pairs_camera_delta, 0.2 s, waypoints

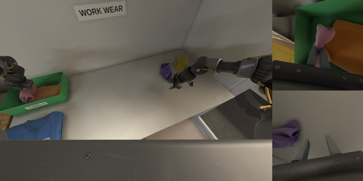R 292 -44 757, -17 29 94, -20 93 -32, 47. L -822 -9 663, -58 44 68, 80 17 58, 10. Base. Head 0 56. Camera 668, 0 -56 -83

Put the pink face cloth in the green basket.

R: position x=+0 y=+0 z=+0 | L: position x=+13 y=+3 z=+12 rotation rx=-0.5 ry=-1.2 rz=+0.8 grip=-3 | base forward=+0 left=+0 turn_left=+0.0
